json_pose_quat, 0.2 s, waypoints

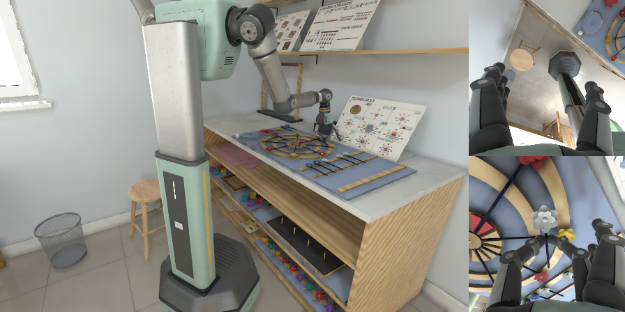R 589 -410 868, 3 -10 -99, 35 -93 11, 1, tips 0 -11 145, 23 78 145, 0 8 146, -23 80 144. L 410 330 1315, 0 0 -100, 0 -100 0, 126, tips 0 76 145, 23 -74 147, 0 -74 147, -23 -74 147. Base. Camera -786 -691 1308, 78 50 -38, 54 -84 -2
{"right": {"position": [0.589, -0.410, 0.868], "rotation": [0.053, 0.982, 0.179, 0.006], "gripper": 0.001, "thumb": [0.000, -0.011, 0.145], "index": [0.023, 0.078, 0.145], "middle": [0.000, 0.008, 0.146], "ring": [-0.023, 0.080, 0.144]}, "left": {"position": [0.410, 0.330, 1.315], "rotation": [0.000, -1.000, 0.000, 0.001], "gripper": 0.126, "thumb": [0.000, 0.076, 0.145], "index": [0.023, -0.074, 0.147], "middle": [0.000, -0.074, 0.147], "ring": [-0.023, -0.074, 0.147]}, "base": [0.000, 0.000, 0.000]}

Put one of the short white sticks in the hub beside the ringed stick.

{"right": {"position": [0.609, -0.348, 0.866], "rotation": [0.053, 0.996, 0.071, 0.000], "gripper": 0.000, "thumb": [0.000, -0.006, 0.143], "middle": [0.000, 0.000, 0.142], "ring": [-0.023, 0.078, 0.145]}, "left": {"position": [0.411, 0.330, 1.315]}}
